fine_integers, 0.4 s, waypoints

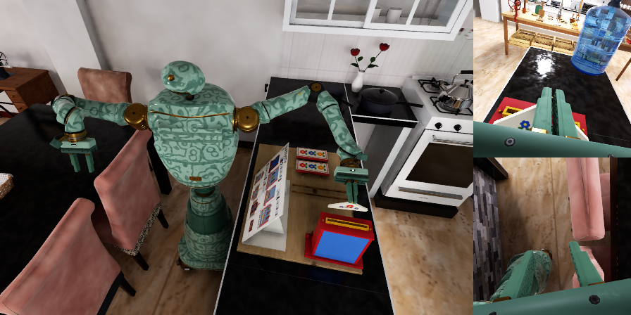R 310 -381 365, 33 0 -94, 0 -100 0, 46. L 382 628 333, 95 -10 -29, -11 -99 -3, 4. Base. Camera 980 252 1071, -73 -5 -68, -6 100 -1
31030,-38135,36501,30948,7,5271,4561,38178,62812,33326,24827,-1643,18431,400,0,0,0

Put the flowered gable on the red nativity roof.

30999,-38139,36512,30954,6,5264,4561,40848,62514,32010,24543,-2443,18286,2,2,4,1
